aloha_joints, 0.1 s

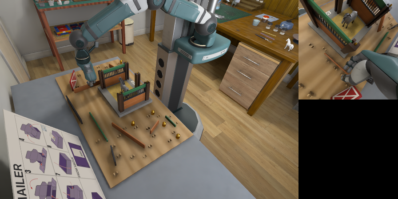R joints 102 60 60 59 -105, -105 -616 71, -60 -5 -80, 79 3 -61, 16, tips 15 31 125, 23 63 125, 6 63 125. Torso joints 607. Base. Camera 651 -785 653, -56 43 -70, 56 83 6
[1.775, 1.041, 1.052, 1.029, -1.830, 0.17, 0.015, 0.031, 0.125, 0.023, 0.063, 0.125, 0.006, 0.063, 0.125, 0.607, 0.000, 0.000, 0.000]

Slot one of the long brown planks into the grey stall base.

[1.775, 1.042, 1.062, 1.014, -1.834, 0.17, 0.015, 0.031, 0.124, 0.024, 0.063, 0.125, 0.006, 0.062, 0.125, 0.607, 0.000, 0.000, 0.000]
